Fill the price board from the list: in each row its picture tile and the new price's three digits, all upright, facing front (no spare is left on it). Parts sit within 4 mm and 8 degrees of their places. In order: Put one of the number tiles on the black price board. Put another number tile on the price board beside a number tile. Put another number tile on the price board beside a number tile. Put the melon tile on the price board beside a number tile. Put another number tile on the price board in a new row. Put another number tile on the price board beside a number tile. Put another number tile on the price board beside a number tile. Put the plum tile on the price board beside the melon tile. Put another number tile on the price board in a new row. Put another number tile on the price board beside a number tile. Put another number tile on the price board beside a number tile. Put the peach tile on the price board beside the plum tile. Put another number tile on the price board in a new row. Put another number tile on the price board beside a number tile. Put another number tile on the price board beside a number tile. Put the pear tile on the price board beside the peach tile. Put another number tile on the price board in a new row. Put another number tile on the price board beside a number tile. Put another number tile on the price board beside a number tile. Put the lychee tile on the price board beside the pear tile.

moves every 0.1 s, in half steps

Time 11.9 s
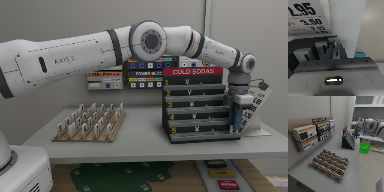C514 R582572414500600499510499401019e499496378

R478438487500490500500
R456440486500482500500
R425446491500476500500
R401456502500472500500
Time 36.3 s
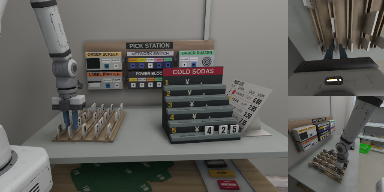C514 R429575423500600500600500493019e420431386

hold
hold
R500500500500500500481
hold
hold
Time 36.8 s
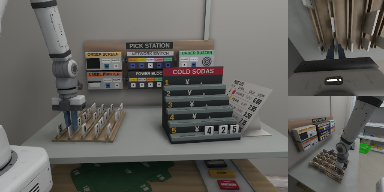C514 R429576423500600500600500493008e421432387

hold
hold
hold
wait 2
R500480500
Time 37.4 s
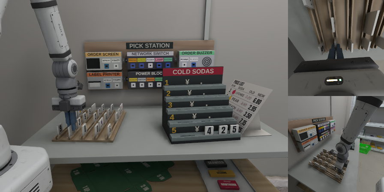C514 R429576423500600500600500493004e421432387

R502458499500498500500
R509440498500490500500
R520434496500482500500
R543436494500472500500
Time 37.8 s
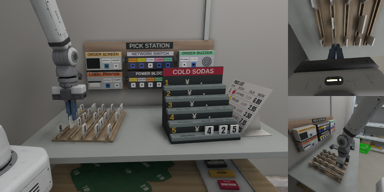C514 R432564422500600500600500501004e419427377

R565442489500464500500
R583456483498460501500
R593468482500460500500
R597480484500458500500
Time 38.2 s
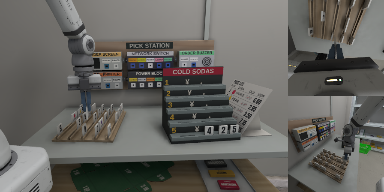C514 R449555419499600500596501528004e423424368

R597486484499458498500
R600492484499458498500
R600498484500460497500
R600502484502460499500
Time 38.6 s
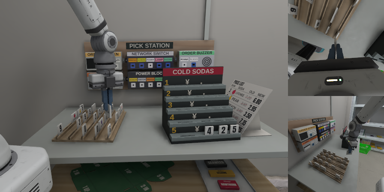C514 R469554416500600500584500555004e431425367

R600504484500458500500
R600508484499458498500
R600510487499458498500
R599512488500458497500
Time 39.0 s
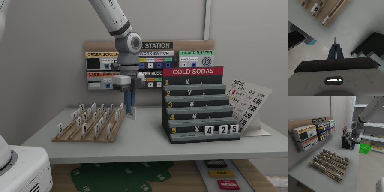C514 R489555412499600499564501577004e442428369

R599514488502460499500
R599516488500460500500
R599516488500460500500
R599518488499458498500
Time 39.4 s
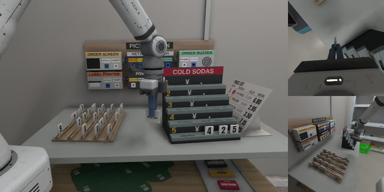C514 R509559410499600500540501592004e454435371

R597520489500458497500
R597524492502458499500
R595526496500460500500
R585526500500460500500
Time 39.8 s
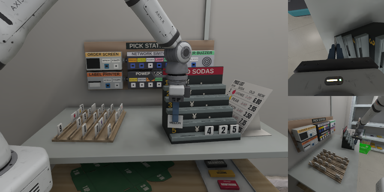C514 R529564408499600499512501599004e467443372

R572524506502460499500
R550520509502466499500
R532516509499474498500
R514508507499486498500
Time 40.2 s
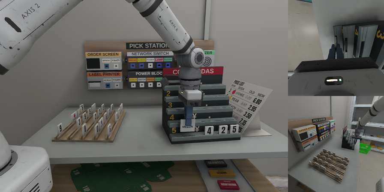C514 R538568410500600499490501600004e474451374

hold
hold
R499500498
hold
R500502500
